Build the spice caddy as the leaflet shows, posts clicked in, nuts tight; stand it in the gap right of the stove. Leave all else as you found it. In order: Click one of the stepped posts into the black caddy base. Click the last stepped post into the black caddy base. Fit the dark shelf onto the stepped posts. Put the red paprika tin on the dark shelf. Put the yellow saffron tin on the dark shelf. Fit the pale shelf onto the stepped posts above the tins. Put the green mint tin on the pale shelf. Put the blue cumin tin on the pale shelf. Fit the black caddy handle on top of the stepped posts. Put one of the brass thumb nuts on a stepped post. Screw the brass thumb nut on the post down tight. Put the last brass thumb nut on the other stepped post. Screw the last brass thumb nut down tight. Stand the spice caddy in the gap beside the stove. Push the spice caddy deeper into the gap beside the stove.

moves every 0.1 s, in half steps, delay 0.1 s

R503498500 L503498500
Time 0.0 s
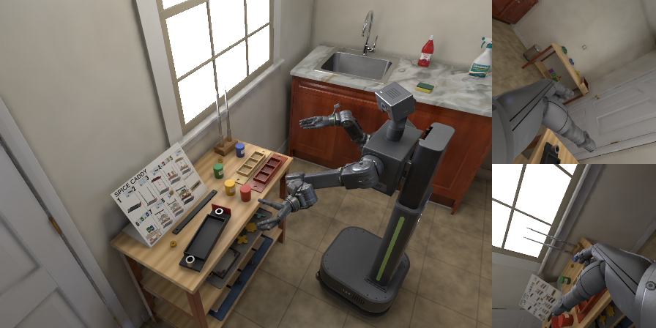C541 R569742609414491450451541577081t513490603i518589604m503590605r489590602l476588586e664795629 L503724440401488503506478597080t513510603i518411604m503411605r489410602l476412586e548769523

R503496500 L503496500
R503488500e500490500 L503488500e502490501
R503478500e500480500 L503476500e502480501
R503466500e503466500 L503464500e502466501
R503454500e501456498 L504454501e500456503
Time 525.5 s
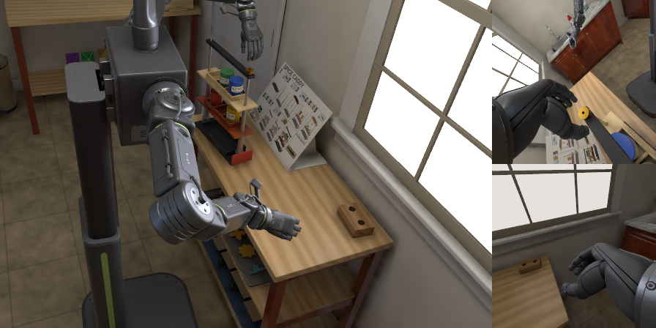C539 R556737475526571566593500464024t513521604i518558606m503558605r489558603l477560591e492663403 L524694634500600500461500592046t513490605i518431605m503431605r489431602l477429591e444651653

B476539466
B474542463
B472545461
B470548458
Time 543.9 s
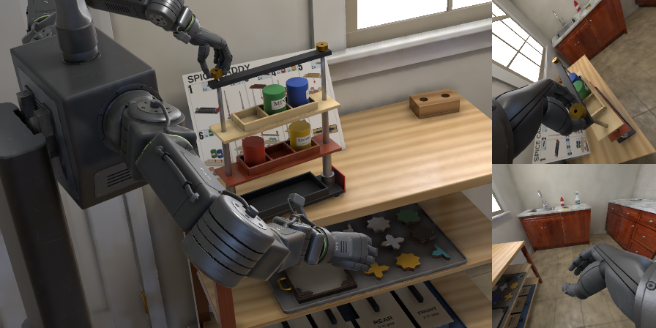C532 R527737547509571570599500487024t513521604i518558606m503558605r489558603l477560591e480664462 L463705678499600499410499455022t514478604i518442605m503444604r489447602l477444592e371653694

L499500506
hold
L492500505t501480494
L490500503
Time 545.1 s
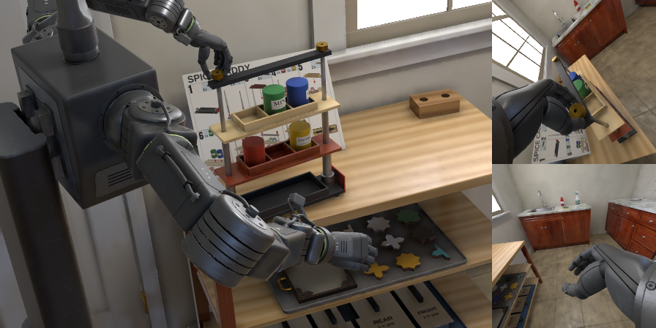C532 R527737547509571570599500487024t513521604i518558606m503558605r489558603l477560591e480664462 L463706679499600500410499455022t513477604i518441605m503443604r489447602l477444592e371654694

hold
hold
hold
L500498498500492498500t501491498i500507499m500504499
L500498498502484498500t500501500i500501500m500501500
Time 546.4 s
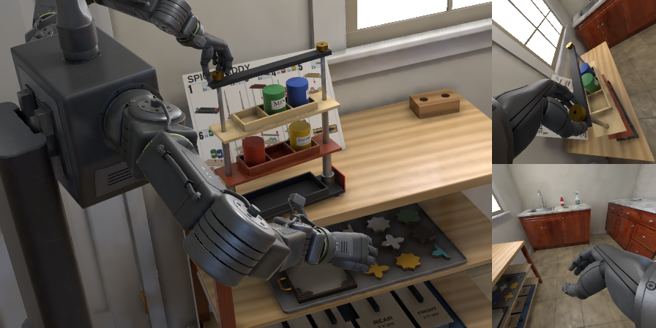C532 R527737547509571570599500487024t513521604i518558606m503558605r489558603l477560591e480663462 L464706679500600500429499430036t513485604i518435605m503436605r489437602l477435592e379650695

L496498498
hold
Lt500494500i499505500m500505500r500505500l499505500
hold
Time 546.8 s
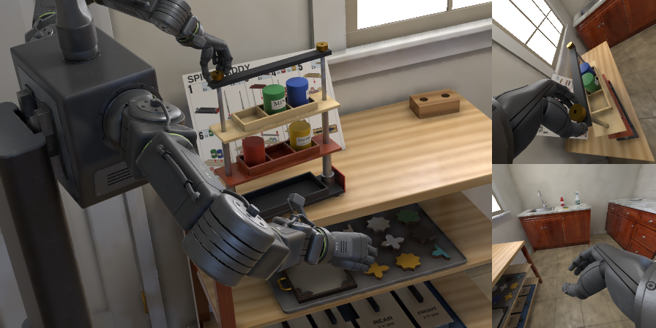C532 R527736547509571570599500487024t513521604i518558606m503558605r489558603l477560591e480663462 L463706679500600500429500430036t513485604i518436605m503436605r489436602l477434592e379650695

Li500505500m500505500r500505500l500505500
Lt500496500i500505500m500505500r500505500l500505500
Lt499500500i500501500m499500500r500505500l500505500
Lt500492498i500504499m500501499
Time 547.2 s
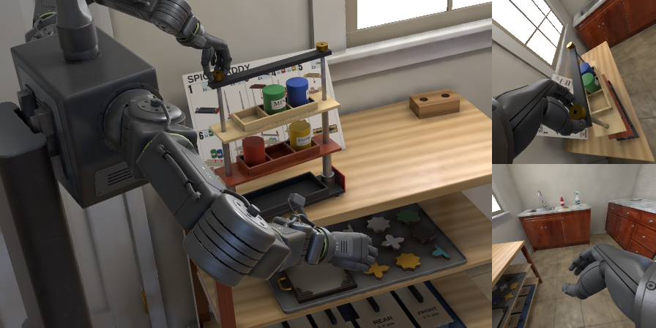C532 R527737547509571570599500487024t513521604i518558606m503558605r489558603l477560591e480663462 L463706679500600500429500430025t513480604i518441606m503442605r489443602l477441592e379650695

Lt501483495i500509497m500503498
Lt501485496i500508498
L498498500500508500500t501485496i499509498m500505499r500502500l500502500
L498498500500520500500t501486496
L498498500500540500500
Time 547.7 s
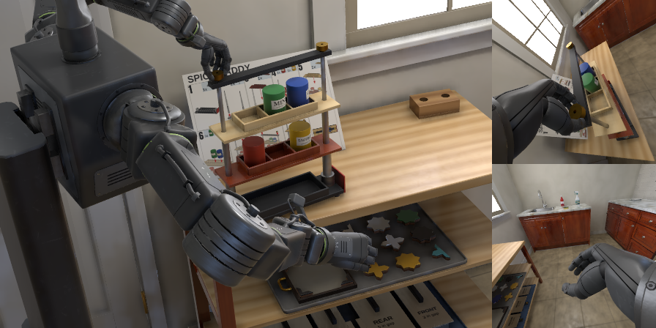C532 R527737547509571570599500487024t513521604i518558606m503558605r489558603l477560591e480663462 L463706678499600500428499431023t513477604i518441605m503442605r489446602l477444592e378650695

L498498500500562498500
L498500500500584498500
L496500500500604500500
L498500500500616500500t501483495i500511497
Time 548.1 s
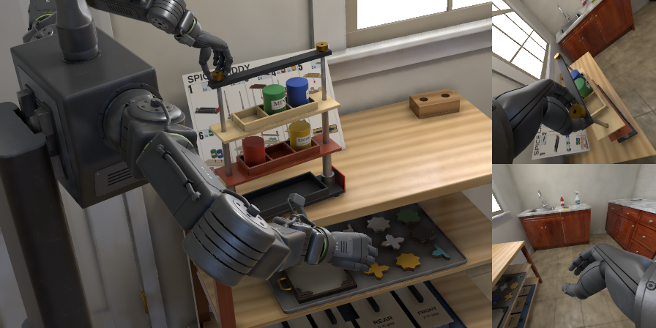C532 R527736547509571570599500487024t513521604i518558606m503558605r489558603l477560591e480663462 L463706679499600500410499456023t513477604i517441605m503443605r489447602l477445592e372653694

L498498500500622498500t501482494i500512497m501506498e487502495
L498498500500624496500t501480493i500514496m501507498
L498498500500626496500
L500498500498628498500
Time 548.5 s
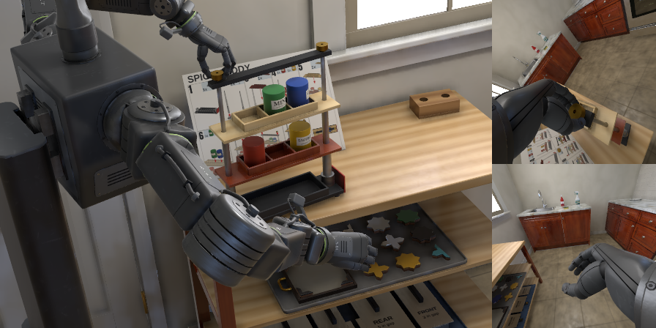C532 R527737547509571570599500487024t513521604i518558606m503558605r489558603l477560591e480664462 L463706679498600500402498522022t513477604i518441605m503442605r489447602l477445592e368655693

L500498498498630498500
L500498498498624498500
L500498496498612498500e585486510
L500498496498584498500
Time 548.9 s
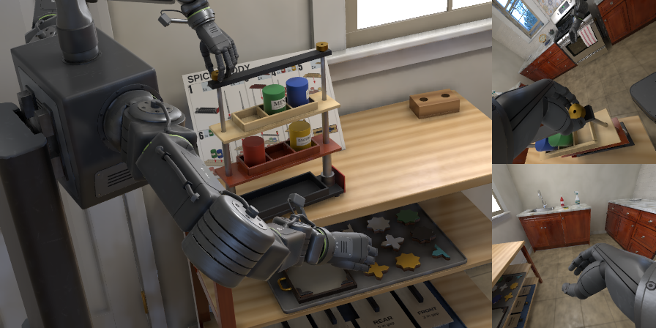C532 R527737547509571570599500487024t513521604i518558606m503558605r489558603l477560591e480664462 L463706679499600501441499581022t513476604i518441605m503442605r489447602l477445592e379653696

L500498496498550498500
L498498496
hold
L498498496502502500500
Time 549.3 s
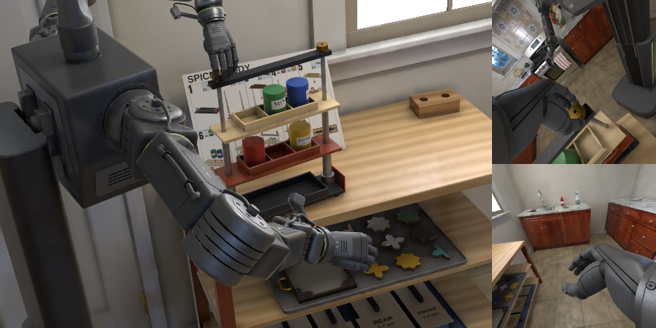C532 R527737547509571570599500487024t513521604i518558606m503558605r489558603l477560591e480664462 L463706679500600499474501597022t513477604i518442605m503443605r489447602l477445592e387652696

hold
L498498496t501484495i499509497m501505498
L498498496502492500500t500495499i500503500m500502500
L498498496500480500500t500501500i500499500m500499500r500499500l500499500
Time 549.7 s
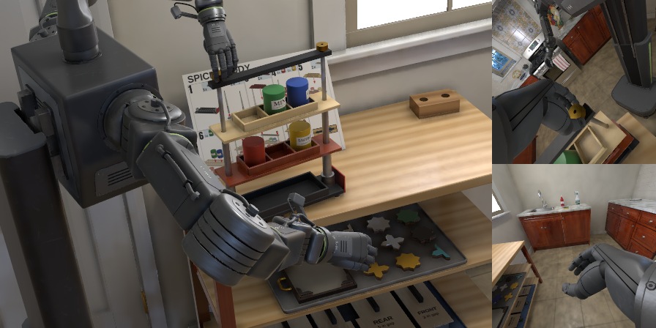C532 R527736547509571570599500487024t513521604i518558606m503558605r489558603l477560591e480664462 L463706679500600500475500597022t513477604i518442605m503443605r489447602l477445592e388652696

L498498496500458500500t500501500i500499500m500498500r500498500l500498500
L498500498500432500500t500501500i500498500m500498500r500497500l500497500
L498500498500406500500t501501500i500497500m500497500r500497500l500497500e425506491
L496498498500386500500t501505500i500494500m500495500r500493500l500493500
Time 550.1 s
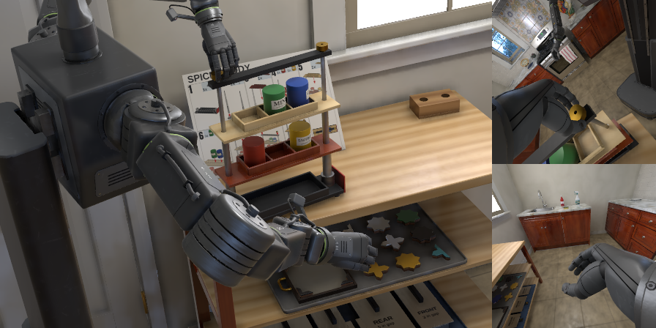C532 R527737547509571570599500487024t513521604i518558606m503558605r489558603l477560591e480664462 L464706679500600500456499590027t512480604i518440605m503441605r489445602l477444592e383653696

L496498498500376498500t500506500i500496500r500491500l500491500
L498498496500372498500t500504500i500499500
L500496496500372496500
L502496496500370496500i499500500
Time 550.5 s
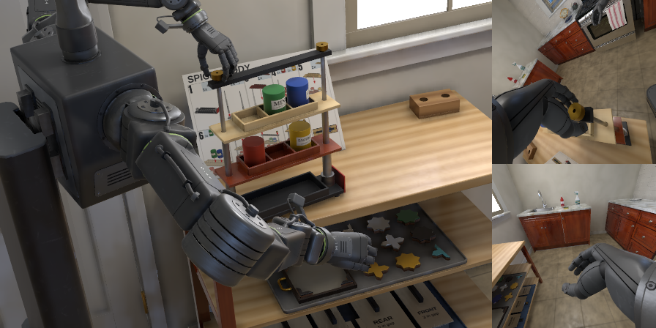C532 R527736547509571570599500487024t513521604i518558606m503558605r489558603l477560591e480664462 L463707679498600501410498543037t513485604i518436605m503437605r489437602l477435592e370654694

L502496498500370496500
L502496500500370496500
L502494500502380496500
L502496500502396496500e571464511
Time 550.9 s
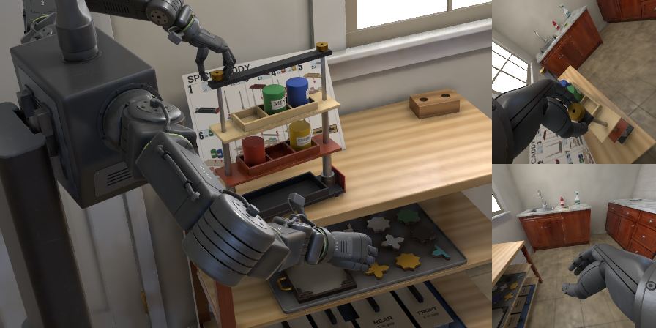C532 R527737547509571570599500487024t513521604i518558606m503558605r489558603l477560591e480664462 L463707678498600499404498471037t513486604i517436605m503436605r489435602l477434592e369654694

L500496500502430498500
L498498502502462498500
hold
L496498500
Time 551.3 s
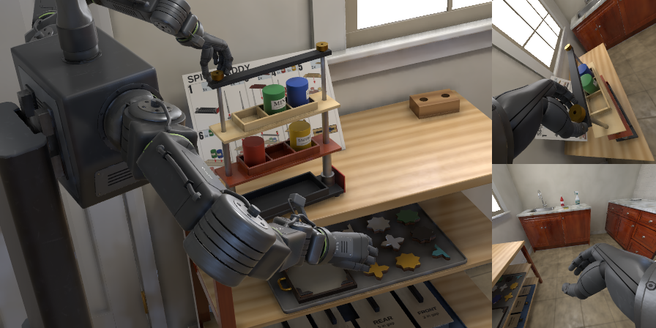C532 R528737547509571570599500487024t513521604i518558606m503558605r489558603l477560591e480664462 L464706679500600499427500431037t513486604i517436605m503436605r489435602l477434592e378650695

hold
hold
Lt500495500i500505500m500505500r500505500l500506500
hold
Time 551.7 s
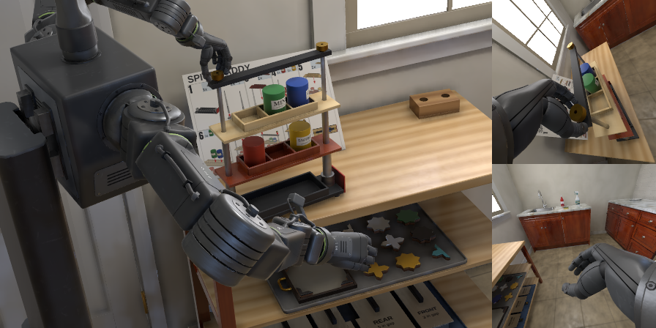C532 R527736547509571570599500487024t513521604i518558606m503558605r489558603l477560591e480663462 L463706679500600500429500430037t513486604i517436605m503436605r489435602l477434592e378650695

Li500505500m500505500r500505500l500505500
Lt499496500i500505500m500505500r500505500l500504500
hold
Lt500496500i501500500
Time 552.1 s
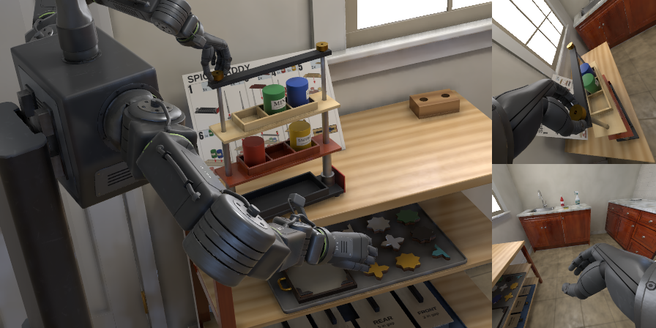C532 R527737547509571570599500487024t513521604i518558606m503558605r489558603l477560591e480663462 L464706679500600500429500430026t513481604i517441605m503442605r489442602l477440592e379650695

Lt500496499i500503499m500501499r500505500l500505500
Lt501487497i500508498m501503499
Lt502479493i499513496m501506497
Lt502478493m501507498
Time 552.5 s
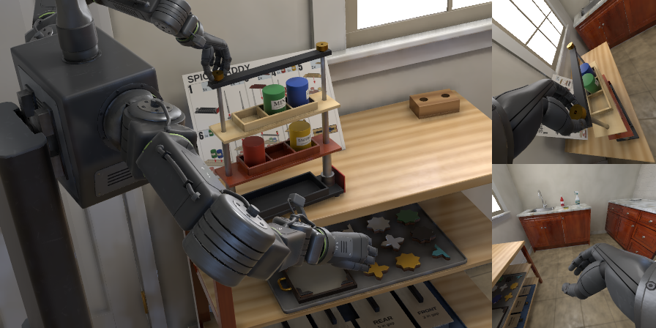C532 R527737547509571570599500487024t513521604i518558606m503558605r489558603l477560591e480663462 L463706679500600500429500430023t513479604i518442605m503443605r489447602l477446592e378650695

L498500500500508500500i499514496m500508497r500501500l500501500
L498500500500520500500t502479493
L498500500500540500500
L496500498500562500500m501507498
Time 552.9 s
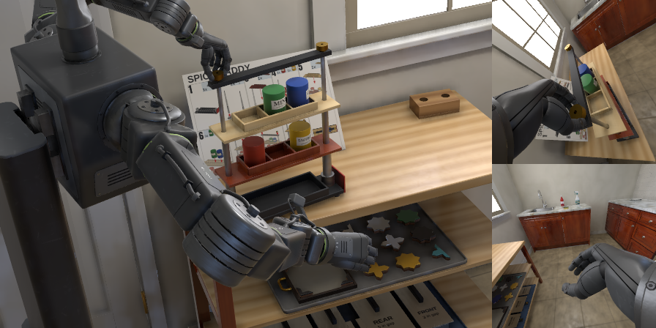C532 R527737547509571570599500487024t513521604i518558606m503558605r489558603l477560591e480663462 L463706679500600500424500435022t514478604i517443605m503444605r489449602l477447592e377650695

L496500498500584500500
L496502498500604500500
L496502500500616500500t501481494
L496500500500622498500
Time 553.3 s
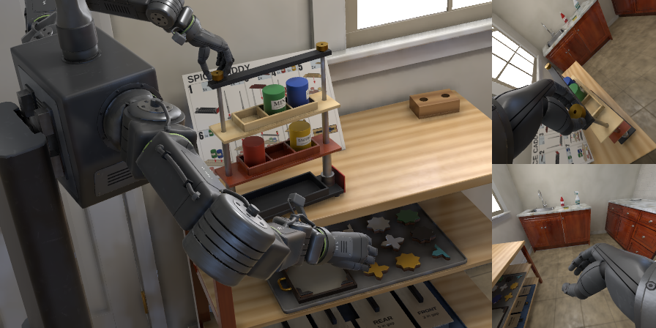C532 R527737547509571570599500487024t513521604i518558606m503558605r489558603l477560591e480663462 L463706679498600500402498478022t514477604i517442605m503443605r489449602l477447592e369654694

L496500500498624498500t500482495i500513497e512496503
L496500500498626496500
L498500500498628498500t500483495
L498500500498628498500i499512497
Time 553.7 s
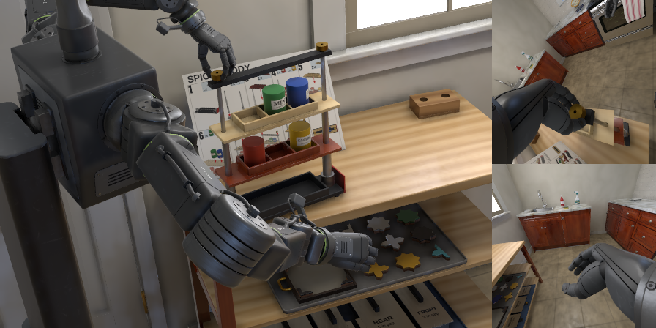C532 R527737547509571570599500487024t513521604i518558606m503558605r489558603l477560591e480664462 L463706679499600501412498547022t513477604i518442605m503443605r489449602l477447592e369655694

L498500498498624498500t501485495m500507498e586482514
L498500498496612498500t501486496i499511497
L498500498498586500500
L498500498498552500500t500487496m501506498
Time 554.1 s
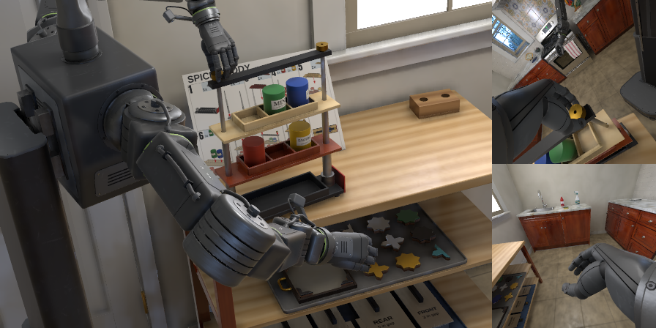C532 R527737547509571570599500487024t513521604i518558606m503558605r489558603l477560591e480663462 L463706679500600501460500592022t513478604i518442605m503443605r489449602l477447592e382652696

L496500498i499510497
hold
Lt500483495i499511497
Lt501479493i500513496m500507497
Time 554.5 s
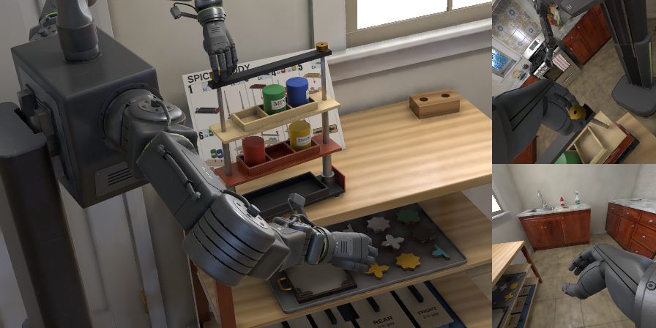C532 R527737547509571570599500487024t513521604i518558606m503558605r489558603l477560591e480663462 L463706679500600500475500597023t513478604i517443605m503444605r489449602l477447592e387652696

L496500500500498500500t501484495i500510497m500506498
L498500498500492500500t500495499i500503500m500502500
L498500498500482500500t500501500i499499500m501499500r500499500l500499500
L498500498500458500500t500502500i499499500m501498500r500498500l500498500
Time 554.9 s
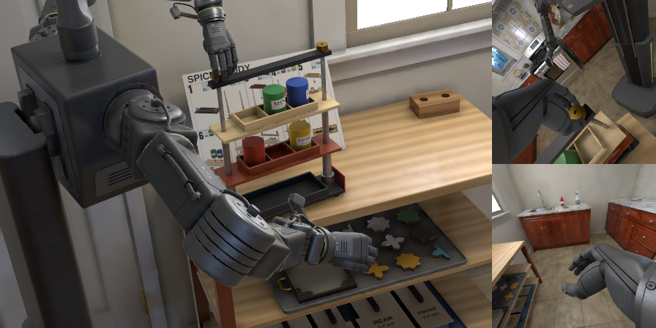C532 R527737547509571570599500487024t513521604i518558606m503558605r489558603l477560591e480663462 L463706679500600500473500596024t513479604i518442605m503443605r489449602l477447592e387652696

L498500500500432500500t500502500i500498500m500498500r500497500l500497500
L498500500500406500500t501502500i500498500m500498500r500497500l500497500e429504491
L496498500500386500500t501505500i500494500m500494500r500493500l500493500
L498498498500376500500r500489500l500490500
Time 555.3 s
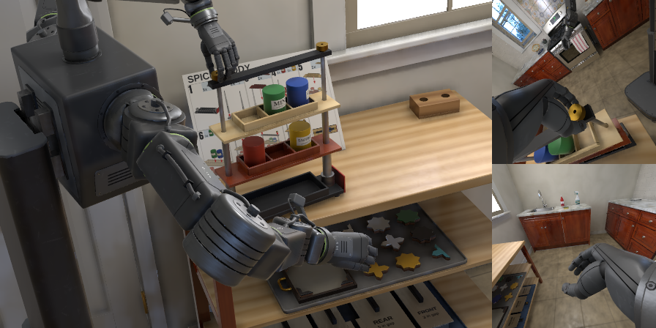C532 R527737547509571570599500487024t513521604i518558606m503558605r489558603l477560591e480663462 L463707679499600501437499578029t513482604i517439605m503440605r489445602l477443592e380653696

L498498496500372498500t500503500r500491500
L499496494500372496500i501500500m500499500
L502496496500370496500i500501500
L502496498500370496500i500501500
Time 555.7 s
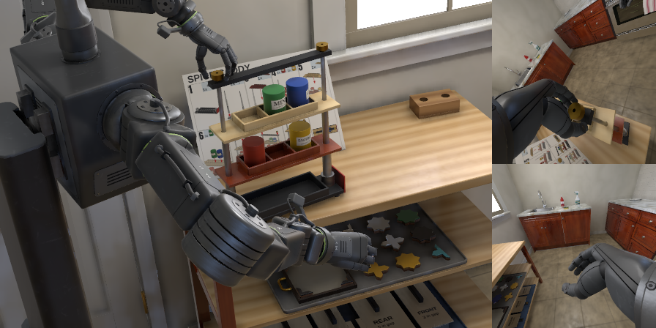C532 R527736547509571570599500487024t513521604i518558606m503558605r489558603l477560591e480664462 L463707679498600501401498517037t513485604i518435605m503436605r489435602l477434592e368655693

L502496500500370496500
L502494500502380496500
L502496500502396496500
L500496502504430498500e555472509
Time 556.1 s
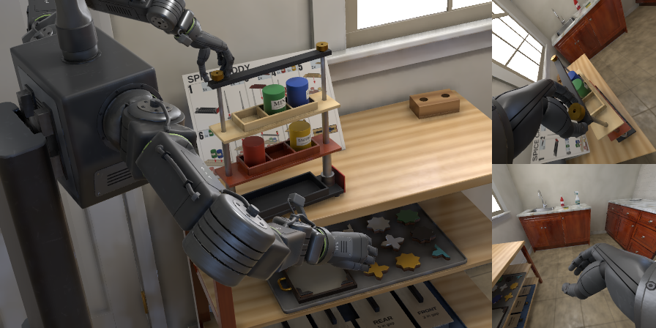C532 R527737547509571570599500487024t513521604i518558606m503558605r489558603l477560591e480664462 L463707679499600499414498448037t513486604i518436605m503436605r489435602l477434592e372653694

hold
L496498500502486500500
hold
hold
